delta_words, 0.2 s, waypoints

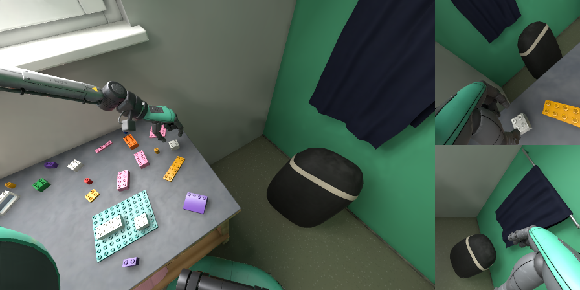R 394 130 143, 0 100 0, 20 0 98, 96, tips 15 -12 123, 21 106 124, 4 106 125, -13 107 122, -28 104 102. L -184 445 390, 0 100 -1, -90 -1 -44, 26, tips 15 -18 124, 15 -76 126, 6 -44 74, -10 -41 66, -21 -39 60. Base. Head 12 40. Camera 507, -4 79 61, 100 5 0

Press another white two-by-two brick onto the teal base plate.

R right 0 L right 0 tipaway 0 open 1t500500500i500501500m500500499r500500499l501500500 B500500500
